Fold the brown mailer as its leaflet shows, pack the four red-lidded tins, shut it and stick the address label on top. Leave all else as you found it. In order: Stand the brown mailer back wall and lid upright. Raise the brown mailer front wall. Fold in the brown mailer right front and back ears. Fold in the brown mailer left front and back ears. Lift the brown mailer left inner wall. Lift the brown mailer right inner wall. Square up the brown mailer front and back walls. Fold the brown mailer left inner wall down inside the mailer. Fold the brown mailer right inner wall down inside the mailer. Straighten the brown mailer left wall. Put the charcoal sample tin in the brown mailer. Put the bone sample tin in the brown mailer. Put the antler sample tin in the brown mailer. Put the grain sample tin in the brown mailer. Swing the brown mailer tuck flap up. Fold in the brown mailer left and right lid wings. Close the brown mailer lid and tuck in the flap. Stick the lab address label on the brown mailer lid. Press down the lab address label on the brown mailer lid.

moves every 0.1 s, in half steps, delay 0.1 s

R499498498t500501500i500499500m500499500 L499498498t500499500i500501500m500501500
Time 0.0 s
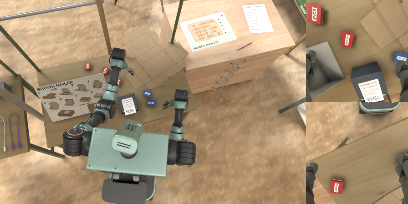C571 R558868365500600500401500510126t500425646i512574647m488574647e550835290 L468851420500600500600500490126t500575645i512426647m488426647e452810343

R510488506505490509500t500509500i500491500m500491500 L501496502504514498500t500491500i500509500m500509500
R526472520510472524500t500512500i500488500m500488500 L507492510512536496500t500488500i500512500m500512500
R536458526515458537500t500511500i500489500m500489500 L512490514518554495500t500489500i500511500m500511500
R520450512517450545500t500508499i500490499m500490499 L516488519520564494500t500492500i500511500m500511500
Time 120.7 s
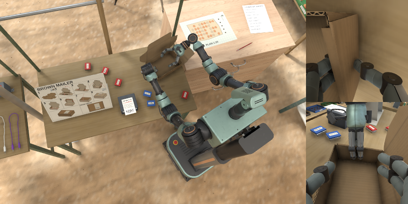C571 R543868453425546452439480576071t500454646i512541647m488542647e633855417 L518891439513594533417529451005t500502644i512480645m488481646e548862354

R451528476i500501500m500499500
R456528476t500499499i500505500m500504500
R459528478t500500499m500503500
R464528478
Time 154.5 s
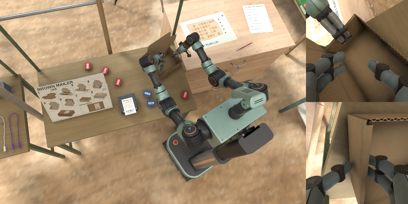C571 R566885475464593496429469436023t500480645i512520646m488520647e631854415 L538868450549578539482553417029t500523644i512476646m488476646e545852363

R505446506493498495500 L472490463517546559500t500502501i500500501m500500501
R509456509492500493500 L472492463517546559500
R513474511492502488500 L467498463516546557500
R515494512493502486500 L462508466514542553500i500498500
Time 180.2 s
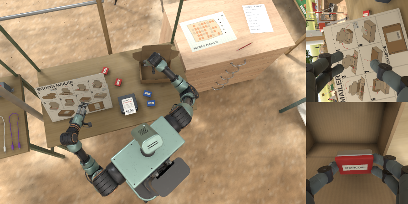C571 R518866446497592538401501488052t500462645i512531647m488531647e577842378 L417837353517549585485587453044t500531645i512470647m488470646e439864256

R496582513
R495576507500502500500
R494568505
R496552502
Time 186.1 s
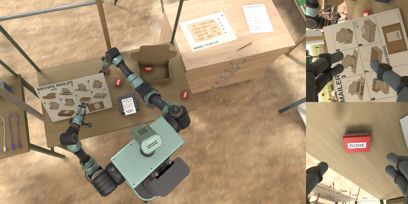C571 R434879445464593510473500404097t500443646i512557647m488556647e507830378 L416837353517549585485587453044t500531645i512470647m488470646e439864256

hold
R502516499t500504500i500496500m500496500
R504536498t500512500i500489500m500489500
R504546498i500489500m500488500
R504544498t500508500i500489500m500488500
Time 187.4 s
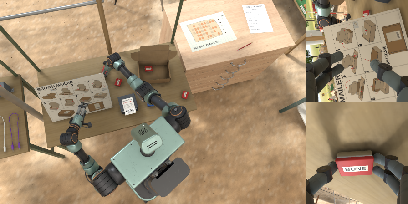C571 R434894445464593510473500404056t500460646i512533647m488533647e507830378 L417837353517549585485587453044t500531645i512470647m488470646e439864256

R501422497500502500500t500522495i500484496m500482496
R507402496500506500500t500520496i500485497
R522420486500528500500t500517497i500488498m500486497
R540450477500550500500t500513498i500490499m500488498
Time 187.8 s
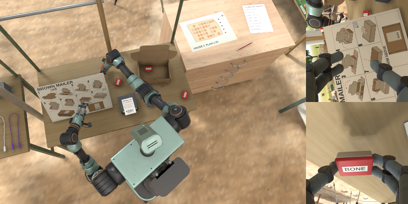C571 R435878444464593512469500405051t500462645i512530646m488531646e508833376 L416837353517549585485587453044t500531645i512470647m488470646e439864256

R554476470499568498500t500512498i500491498m500489498
R556482469500574500500t500511498i500492498m500490498
R558486468500580500500t500510498
R556488469500578500500t500510499i500493499m500491499
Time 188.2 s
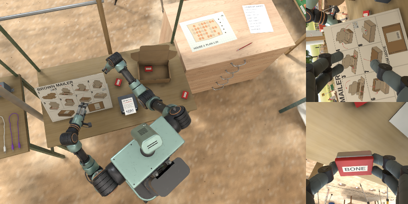C571 R444873440472593525434500425052t500462645i512530647m488531647e511843368 L417837353517549585485587453044t500531645i512470647m488470646e439864256

R559488470500580500500
R559488470500580500500
R578488477500564500500
R605490486497544499500
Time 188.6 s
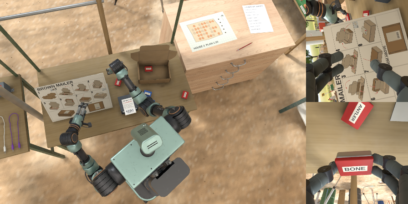C571 R456871434489592536404500471052t500462645i512531647m488531647e512849359 L416837353517549585485587453044t500531645i512470647m488470646e439864256

R629494496497524499500t500510499m500491498
R637494503t500509499
R638496505i500494499
R638496505m500492498
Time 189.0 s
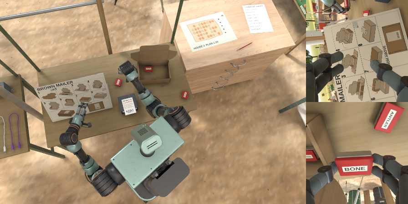C571 R480870433497593537400500492052t500461646i512530647m488531647e527856359 L416837353517549585485587453044t500531645i512470647m488470646e439864256

R631496504
R617496504
R603504503
R576532503
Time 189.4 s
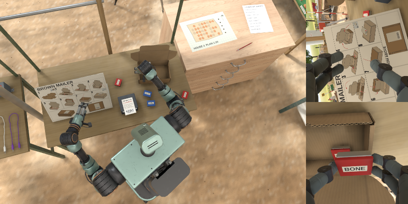C571 R506869434497593537400500492052t500461646i512530647m488531647e561854368 L417837353517549585485587453044t500531645i512470647m488470646e439864256

R546560506500500500500
R517580507t500510498i500493498m500491498
R502580508
R495560503
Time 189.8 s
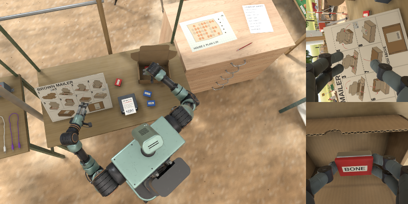C571 R517880435497593537400500492052t500461646i512530647m488531647e579850367 L417837353517549585485587453044t500531645i512470647m488470646e439864256

R497542499t500511498i500493499
R501534497t500512498m500490498
R503528496i500492499
R501516497
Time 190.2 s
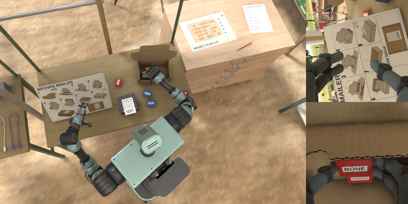C571 R517892436497593537400500492052t500461645i512530646m488531647e576854361 L417837353517549585485587453044t500531645i512470647m488470646e439864256

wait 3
Rt500511499i500493499m500491499
Rt500507499i500495499m500494499
Rt500502500i500499500m500498500
Rt500499500i500501500m500501500
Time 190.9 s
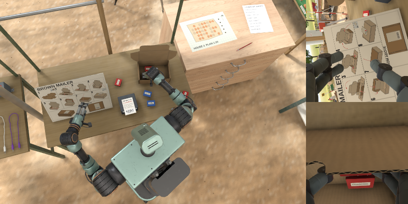C571 R517893436497593537400500492053t500460645i512531647m488531647e576855361 L417837353517549585485587453044t500531645i512470647m488470646e439864256

Rt500498500i500502500m500502500
Rt500497500i500504500m500504500
Rt500495500i500507500m500507500
Rt500491500i500516500m500513500
Rt500495500i500517500
Rt500499500i500515499
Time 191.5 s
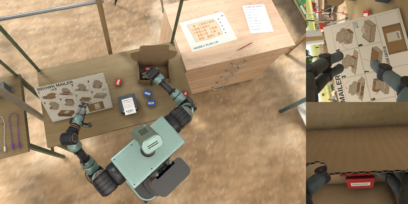C571 R517893436497593537400500492066t500455645i512537647m488539647e576855361 L417837353517549585485587453044t500531645i512470647m488470646e439864256

Rt500501500i500510499
R502494499i500500499m500501500
R502482499i500495500
R499464498i500494501
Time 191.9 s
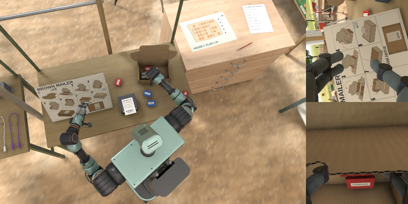C571 R517893436497593537400500492078t500453645i512551646m488546647e576854361 L417837353517549585485587453044t500531645i512470647m488470646e439864256

R499446498
R501428497
R501410493
R488408490
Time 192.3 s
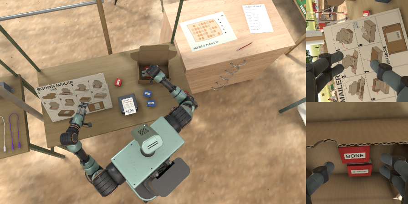C571 R517884436497593537400500492075t500453645i512546647m488546647e577851365 L417837353517549585485587453044t500531645i512470647m488470646e439864256

R452428491497500499500
R410454492
R379480493495500498500
R367494492495502498500
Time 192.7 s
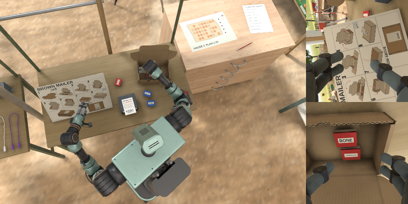C571 R508869435497593536400500492075t500453645i512546647m488546647e563853369 L417837353516549585484587453044t500531645i512470647m488470646e439864256

R366500493493502499500
R372504488493504499500
R380514477488516502500
R389530461479530502500
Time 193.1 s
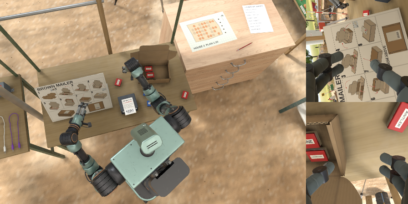C571 R478870433499595530400500494075t500453645i512546647m488546647e521852362 L416837353517549585485587453044t500531645i512470647m488470646e439864256

R403544444471544504500
R419548439470548502500
R457530461483532502500
hold
